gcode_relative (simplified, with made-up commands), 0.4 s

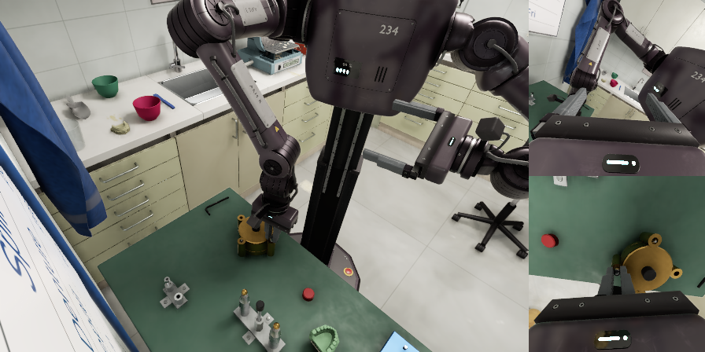R 377 -105 963, 0 0 -100, -16 -99 0, 12. L 343 79 1339, -29 -95 -7, -87 23 44, 110. Camera 860 34 1631, -70 -25 -67, -37 93 4

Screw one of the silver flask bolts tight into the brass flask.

T1 G91 G1 X-0.1 Y0.0 Z-0.5 A0.2 B-0.1 C-5.7 S0.0
